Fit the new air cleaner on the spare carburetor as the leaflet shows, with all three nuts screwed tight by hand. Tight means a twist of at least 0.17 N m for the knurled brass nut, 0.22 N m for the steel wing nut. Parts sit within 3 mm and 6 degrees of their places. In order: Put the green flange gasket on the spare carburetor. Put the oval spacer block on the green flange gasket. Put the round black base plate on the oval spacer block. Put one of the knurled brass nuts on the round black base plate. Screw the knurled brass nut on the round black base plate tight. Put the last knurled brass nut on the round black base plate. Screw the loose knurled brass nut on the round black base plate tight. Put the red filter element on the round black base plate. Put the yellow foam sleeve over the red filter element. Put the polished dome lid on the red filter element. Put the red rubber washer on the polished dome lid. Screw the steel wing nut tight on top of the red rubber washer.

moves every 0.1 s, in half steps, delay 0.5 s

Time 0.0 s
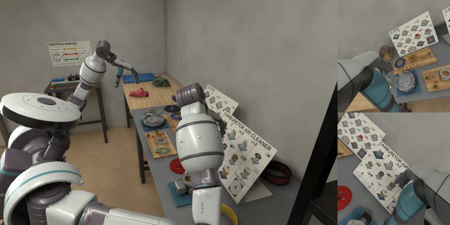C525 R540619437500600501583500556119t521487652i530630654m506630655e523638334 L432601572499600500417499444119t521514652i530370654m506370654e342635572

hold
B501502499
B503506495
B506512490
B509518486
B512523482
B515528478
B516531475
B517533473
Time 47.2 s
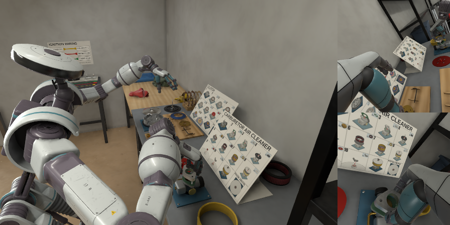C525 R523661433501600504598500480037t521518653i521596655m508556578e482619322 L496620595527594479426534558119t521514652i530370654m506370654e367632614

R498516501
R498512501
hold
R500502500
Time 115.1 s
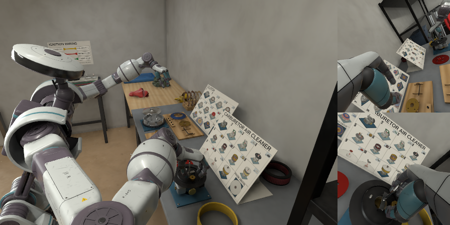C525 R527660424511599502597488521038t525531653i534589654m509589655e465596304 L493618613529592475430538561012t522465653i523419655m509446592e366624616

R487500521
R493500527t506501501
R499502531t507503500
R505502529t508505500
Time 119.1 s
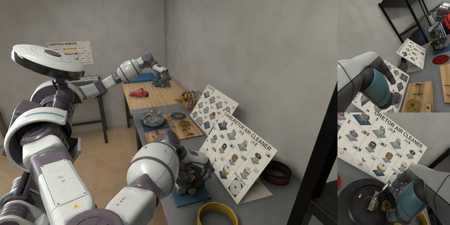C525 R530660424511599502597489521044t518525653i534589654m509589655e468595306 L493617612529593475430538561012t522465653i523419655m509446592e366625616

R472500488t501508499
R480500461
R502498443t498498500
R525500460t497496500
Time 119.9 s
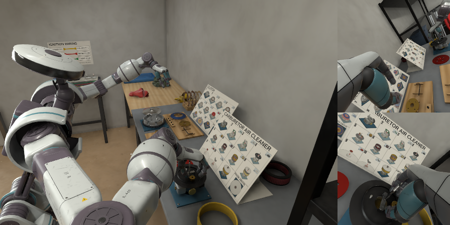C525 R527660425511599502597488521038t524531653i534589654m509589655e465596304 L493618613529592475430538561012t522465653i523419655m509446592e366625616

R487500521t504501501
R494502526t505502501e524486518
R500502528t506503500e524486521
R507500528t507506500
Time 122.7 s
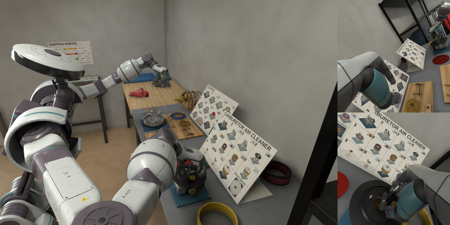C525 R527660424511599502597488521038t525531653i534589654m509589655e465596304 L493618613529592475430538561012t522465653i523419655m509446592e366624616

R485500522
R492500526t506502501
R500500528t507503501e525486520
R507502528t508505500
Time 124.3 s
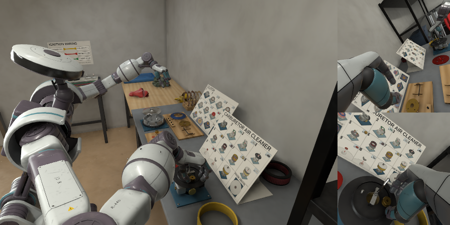C525 R530660421511599502597488521041t523528653i534589654m509589655e465596304 L493617612529592475430538561012t522465653i523419655m509446592e366625616

R500500528t506503500e525486520
R507500528t507505500
R507500524t506508500
R489500509t504510500
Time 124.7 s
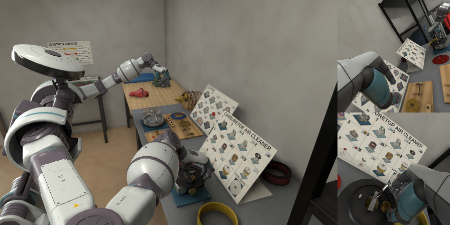C525 R530660424511599502597489521044t517525653i534589654m509589655e468596306 L493617612529593475430538561012t522465653i523419655m509446592e366625616

R472500488
R480500461t500504500
R499500443t498499500
R505500458t497497500
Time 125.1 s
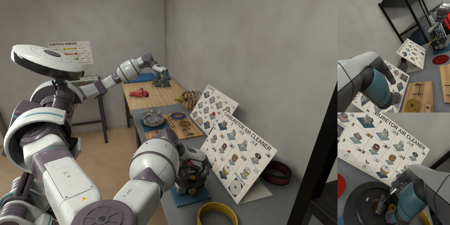C525 R530660429511599502597489521047t522522654i534589654m509589655e472593310 L493617613529593475430538561012t522465653i523419655m509446592e366625616

Rt497496500
hold
hold
hold
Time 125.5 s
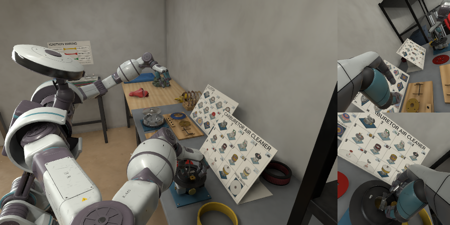C525 R527660424511599502597488521038t525531653i534589654m509589655e465596304 L493618613529592475430538561012t522465653i523419655m509446592e366625616

hold
R519500501
R534500506
R522500510
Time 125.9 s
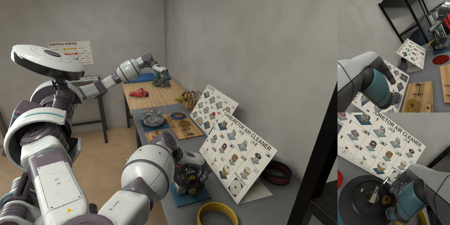C525 R528660421511599502597489521042t522527653i534589654m509589655e463596303 L493618613529593475430538561012t522465653i523419655m509446592e366625616

R498500513
R488500516
R487500521t505502500
R493502527t505502500e523492519
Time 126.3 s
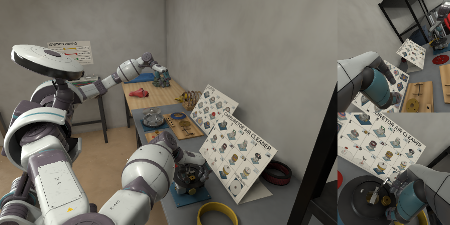C525 R530660421511599502597488521042t522527653i534589654m509589655e465596304 L493617612529593475430538561012t522465653i523419655m509446592e366625616

R498502529t506503500e525486520
R506502527t507505499
R508502521t506508499
R491500508t504509499
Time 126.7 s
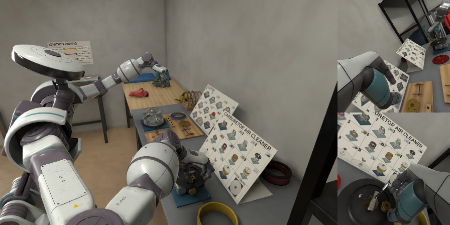C525 R530660424511599502597489521044t518525653i534589654m509589655e467596306 L493617612529593475430538561012t522465653i523419655m509446592e366625616

R471500489
R480498461t500503500
R504498442t498499500
R525500460t497497500
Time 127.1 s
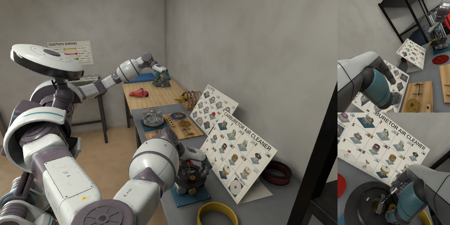C525 R530660429511599502597489521046t523522653i534589654m509589655e472593310 L493618613529593475430538561012t522465653i523419655m509446592e366624616

R536502491t497497500
R522502510
R499502514
R487500517
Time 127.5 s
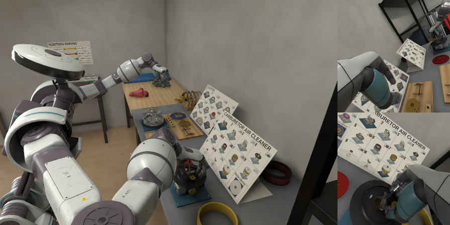C525 R527660424511599502597488521038t525530653i534589654m509589655e465596304 L493618613529592475430538561012t522465653i523419655m509446592e366624616

R487500521t503501501
R493500527t505501501
R499502531t506502501e526490522
R505502529t508504500e526486522
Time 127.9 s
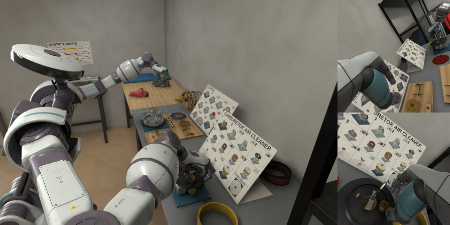C525 R532660422511599502597489521043t519526653i534589654m509589655e466596305 L493618613529593475430538561012t522465653i523419655m509446592e366624616

R507500524t509507500
R489500509t505509499
R472500488t502507499
R479500459
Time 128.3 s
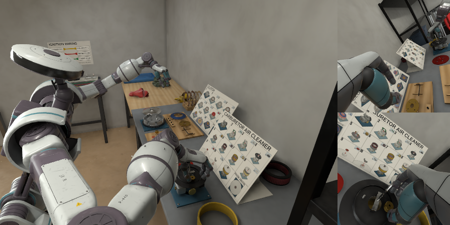C525 R529660426511599502597489521046t516522653i534589654m509589655e470595308 L493617612529593475430538561012t522465653i523419655m509446592e366624616

R501498442t499500500
R525500463t497497500
R537502492t496497500
R524502509
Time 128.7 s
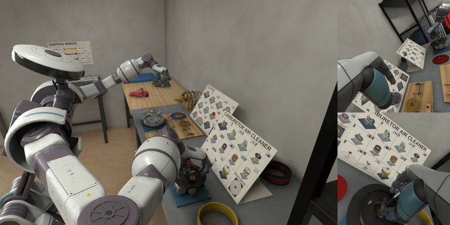C525 R528660430511599502597489521040t525528653i534589654m509589655e471594309 L493618613529593475430538560012t522465653i523419655m509446592e366625616

R501500513
R488500516t501501500
R487500521
R492502526t505501501e523490519
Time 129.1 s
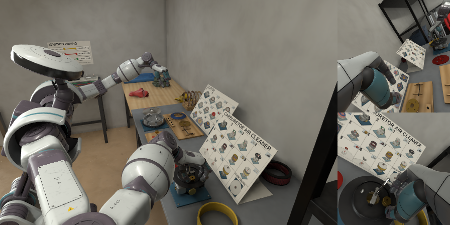C525 R530660421511599502597488521040t523529653i534589654m509589655e465596304 L493617612529592475430538561012t522465653i523419655m509446592e366625616

R499502531t507502501e526486522
R505500529t507504500
R505502525t509508500
R489500509t506509499
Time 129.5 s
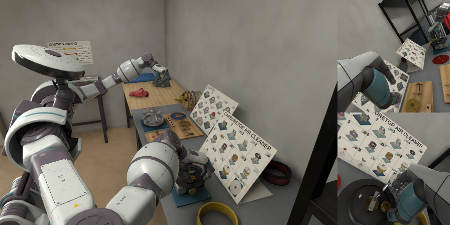C525 R530660424511599502597489521043t516526653i534589654m509589655e467596306 L493617612529593475430538561012t522465653i523419655m509446592e366625616

R472500488t502507499
R479500459
R499500443t498500500
R506500459t497497500
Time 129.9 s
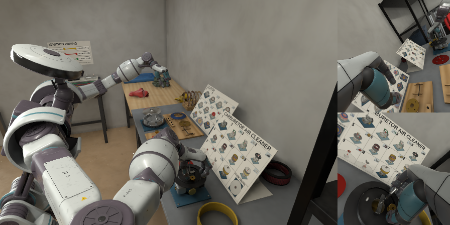C525 R530660429511599502597489521047t522521654i534589654m509589655e472593310 L493618613529593475430538561012t522465653i523419655m509446592e366624616

Rt497497500
R503500501t498497500
R501500502
hold
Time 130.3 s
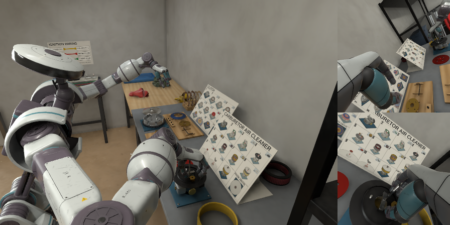C525 R527660424511599502597488521039t525530653i534589654m509589655e465596304 L493618613529592475430538561012t522465653i523419655m509446592e366624616

hold
R498502504496488500500t499503500i500498500m500496500
R495506512491474501500t499504500i500496500m500495500
R495506515489470502500m500495500
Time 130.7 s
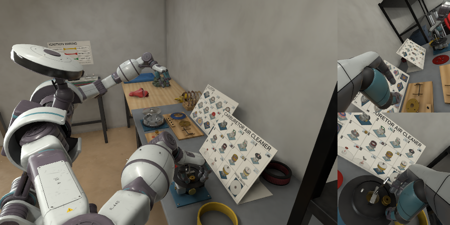C525 R528660421511599502597489521042t522527653i534589654m509589655e463596303 L493618613529593475430538561012t522465653i523419655m509446592e366624616

R494504513491470501500t500504500i500496500m500495500
R493504511491470501500i500496500m500497500
R493506511492472502500t501501500i499500500m500499500
R495504507497482502500t501504499i499500500m500499499e503490501
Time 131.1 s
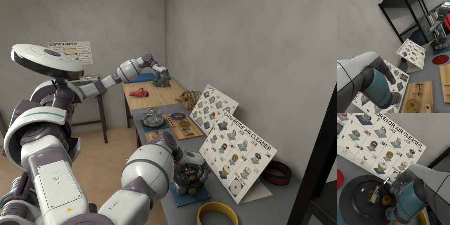C525 R527660421511599501596489527039t522528653i534588654m509587655e463596303 L493617612529593475430538561012t522465653i523419655m509446592e366624616

Rt502504499i499500500m500499499e498492501
R501500502500500500500t502505499i500498499m500498499
Rt502506499
Rt503507499i500498500
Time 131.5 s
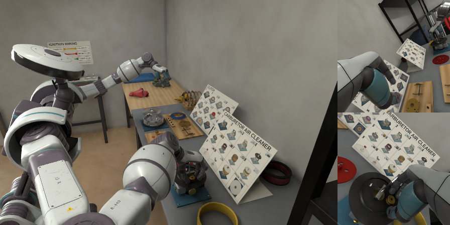C525 R526661424511599495587493549030t520532653i534583654m509582654e464596303 L493617613529593475430538561012t522465653i523419655m509446592e366624616

Ri500499500m500498499
Rt503508498i500498500
Rt503509498m500498499
Rt503510498
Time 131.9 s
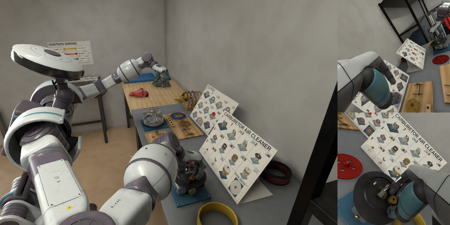C525 R525662424511599494584494554028t519533652i533582654m509581653e464595303 L493617613529593475430538561012t522465653i523419655m509446592e366624616

Rt503511498i500499500m500498500
Rt503512497i500498499
Rt503512497m500498499
Rt503513497i500498499m500498499
Rt504514497i499497500m500497499
Rt504515496i499497499
Rm500497499
Rt504516496i500496499m500496499
Rt504517495m500496498
Rt504518495
Rt505519495i499495499m499495498
Rt505519494
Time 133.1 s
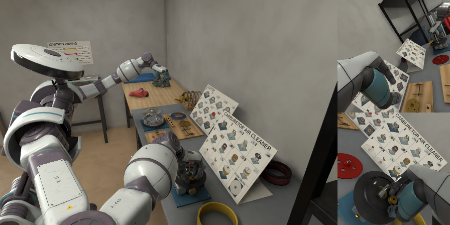C525 R525662424510599494584494554022t518535652i533579653m509577652e464595303 L493617612529593475430538561012t522465653i523419655m509446592e366624616

Rt505520494i499495498
Rt506521494i499494498m500495498
Rt506522494
Rt506522493i499493498m500494498
Rt506523493
Rt507524492m500494497
Ri499492498m500493497
Rt507525491
Rt507526491i499491497
Rt507526491m499492497
Rt507526491
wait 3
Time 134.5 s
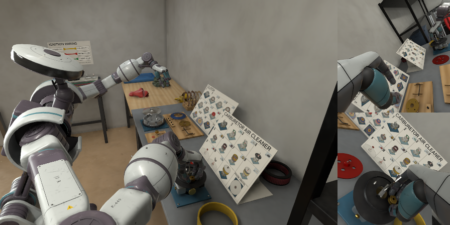C525 R525662424510599494584495554019t517538651i533578653m508576652e464595303 L493617612529593475430538561012t522465653i523419655m509446592e366624616

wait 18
R502502503502504496500
R502502503501518497500
R502502503502532499500
R503502505502538499500t509530490i498485496m500487496
R503500505501540497500t509524492
R503500505501540497500
R503502505499540498500t509525491
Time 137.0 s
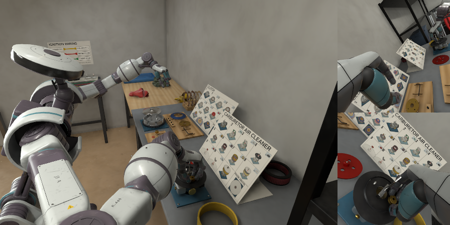C525 R525662424510599493587495549017t516539651i533578653m508576652e465594304 L493617612529593475430538561012t522465653i523419655m509446592e366624616

R503502505499540498500
R503502505499540498500e546486547
R502504503500542500500
R504502502500542500500
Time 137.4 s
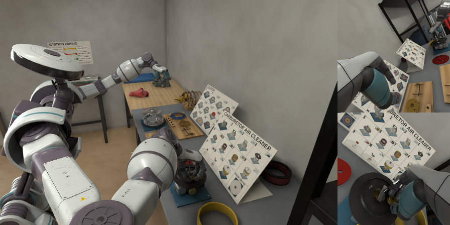C525 R525661424508599491597494523011t515544650i534576653m508573652e472593310 L493617612529593475430538561012t522465653i523419655m509446592e366624616

R505502504499540498500
R504504502499538498500
R504504502499524498500
R504504502497510499500t514524491m499489495
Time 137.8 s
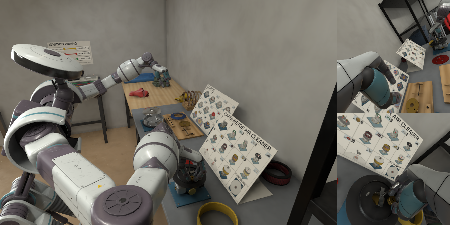C525 R525661425505599489600494494010t513544650i534576653m508573652e480591318 L493617613529593475430538561012t522465653i523419655m509446592e366624616

hold
hold
Rt511518494i498491497m500492496
R503504498502502499500t504506499i499497499m500498499
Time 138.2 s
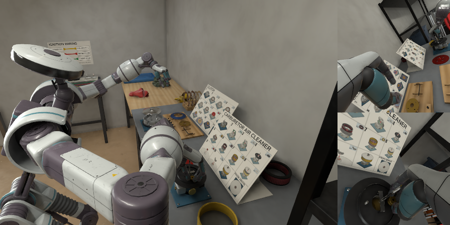C525 R525661425503599488596494471009t512545650i534575653m508573652e487590326 L493617613529593475430538561012t522465653i523419655m509446592e366624616

Rt500499500i500501500m500501500
hold
R503502501t501500500i500501500m500501501
Rt501500500i500501500m500502501
Rt501498500i500503500m500504501
